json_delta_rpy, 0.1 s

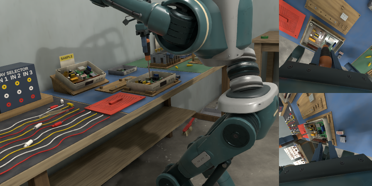R 343 -187 118, 0 67 -75, -1 -75 -67, 20. L 377 -34 172, -2 0 -100, 30 -95 0, 29. Base. Camera -381 975 376, 60 -74 -31, -79 -61 -8

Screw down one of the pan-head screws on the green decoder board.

{"left": {"position": {"x": 0.2, "y": -0.5, "z": 0.0}, "rotation": {"roll": -0.2, "pitch": 0.0, "yaw": -12.4}, "grip": 0.00}}
